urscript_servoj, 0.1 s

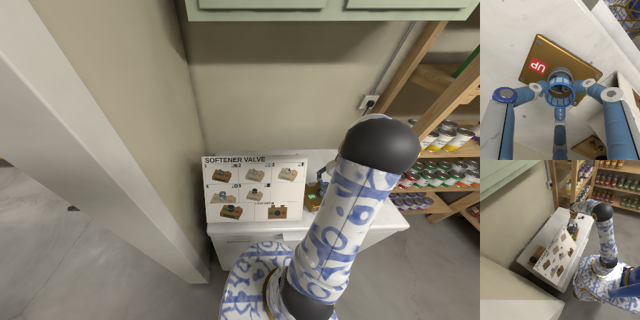R joints 23 23 -14 104 6 54 -140, 426 -248 118, -1 0 -100, -19 98 1, 40, tips 0 -28 146, 25 14 146, -24 14 146. Torso joints 527. Base. Camera 21 149 703, 70 -2 -71, -3 -100 0
servoj([0.4013, 0.4041, -0.2392, 1.8162, 0.1104, 0.9453, -2.4510])
rq_move(184)
set_thumb([0.000, -0.028, 0.146])
set_index([0.025, 0.014, 0.146])
set_middle([-0.024, 0.014, 0.146])
set_torso([0.527])
set_base([0.000, 0.000, 0.0000])

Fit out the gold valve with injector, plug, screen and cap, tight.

servoj([0.4056, 0.4045, -0.2371, 1.8170, 0.1162, 0.9437, -2.4568])
rq_move(211)
set_thumb([0.000, -0.020, 0.144])
set_index([0.015, 0.008, 0.142])
set_middle([-0.015, 0.008, 0.143])
set_base([0.000, 0.000, 0.0001])
